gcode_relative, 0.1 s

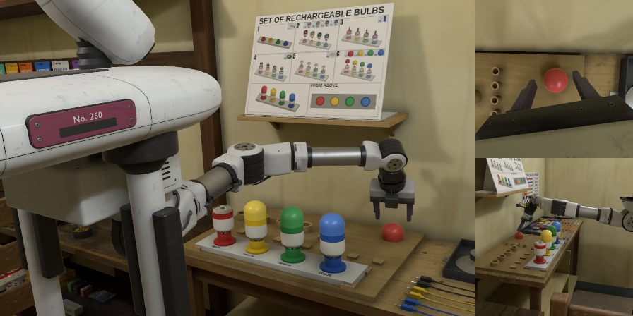R 928 -226 886, 46 12 -88, 25 -97 0, 71. Base. Camera -325 -634 1378, 78 58 -23, 58 -81 -6

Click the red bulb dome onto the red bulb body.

G91 G1 X0.2 Y0.4 Z-1.1
